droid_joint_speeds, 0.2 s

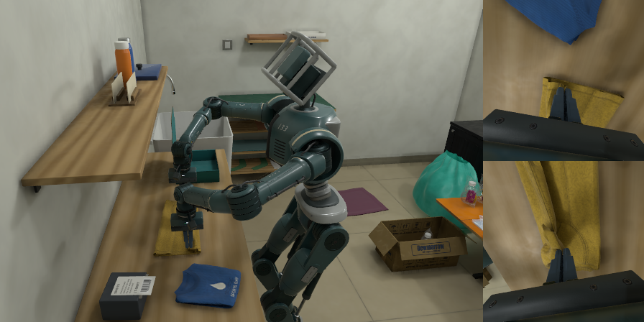R joints 94 23 -109 88 -86 72 -26, 489 -83 96, 1 0 -100, 100 -1 1, 2. L joints 81 36 -102 92 -98 73 -32, 475 164 37, 0 1 -100, 100 -1 0, 2. Torso joints 405. Base. Camera 438 1266 866, -13 -90 -42, -99 14 0

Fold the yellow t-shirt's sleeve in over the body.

[0.17, 0.11, -0.04, 0.38, 0.04, 0.01, 0.23, 0.95, 0.01, 0.03, 0.00, 0.08, -0.01, 0.02, 0.04, 0.96, 0.000, 0.000, 0.000, 0.00]
